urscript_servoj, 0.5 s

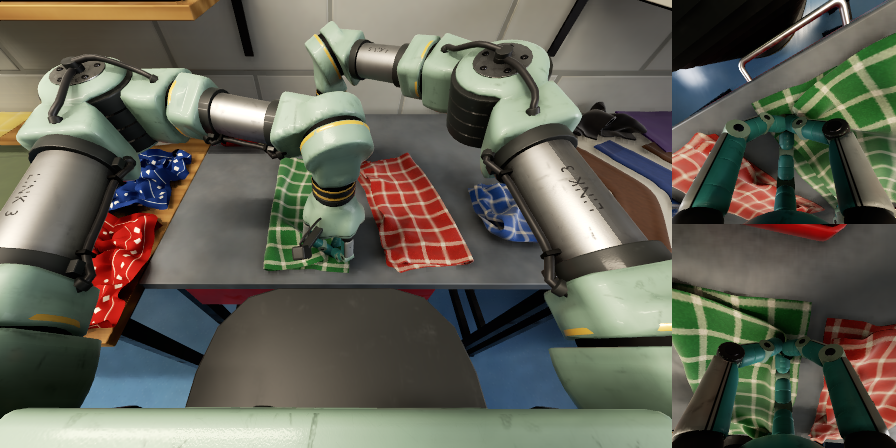R joints 102 0 -107 52 -101 100 -50, 605 12 804, 0 1 -100, -35 -94 -1, 1, tips 0 -10 144, 5 3 142, -9 4 143. L joints 98 14 -90 121 -116 106 164, 353 4 805, -1 0 -100, -3 100 0, 0, tips 0 8 142, 4 -2 141, -11 -2 142. Torso joints 174. Base. Head 0 52. Camera 102 0 1203, 62 0 -79, 0 -100 0
servoj([1.7743, -0.0083, -1.8747, 0.9161, -1.7587, 1.7419, -0.8737]) # right
rq_move(253) # right
set_thumb([0.000, -0.010, 0.144]) # right
set_index([0.005, 0.003, 0.142]) # right
set_middle([-0.009, 0.004, 0.143]) # right
servoj([1.7144, 0.2514, -1.5755, 2.1046, -2.0182, 1.8541, 2.8647]) # left
rq_move(255) # left
set_thumb([0.000, 0.008, 0.142]) # left
set_index([0.004, -0.002, 0.141]) # left
set_middle([-0.011, -0.002, 0.142]) # left
set_torso([0.174])
set_base([0.000, 0.000, 0.0000])
set_head([0.0016, 0.8999])

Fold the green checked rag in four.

servoj([1.7712, -0.0075, -1.8841, 0.9132, -1.7595, 1.7479, -0.8945]) # right
rq_move(222) # right
set_thumb([0.000, 0.011, 0.130]) # right
set_index([-0.018, -0.010, 0.122]) # right
set_middle([0.018, -0.010, 0.121]) # right
servoj([1.7062, 0.2349, -1.5810, 2.1003, -2.0366, 1.8500, 2.8887]) # left
rq_move(225) # left
set_thumb([0.000, -0.010, 0.130]) # left
set_index([-0.017, 0.010, 0.122]) # left
set_middle([0.017, 0.010, 0.122]) # left
set_base([0.000, 0.000, 0.0003])
